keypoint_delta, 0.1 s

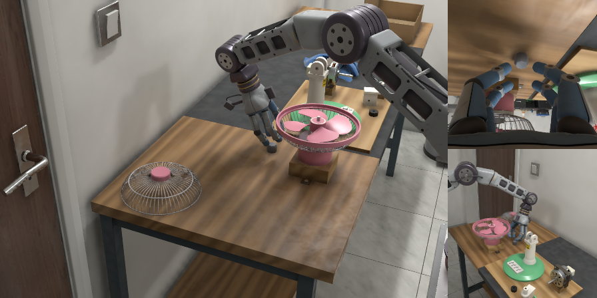R 140 779 1363, 43 90 -9, 21 0 98, 34, tips 19 -25 146, 18 25 146, -18 25 146, -18 -25 146. Camera 830, 0 52 86, 100 -1 0

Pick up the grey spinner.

R510520497500501504499501495t500499500i500500500m500500500r500500500
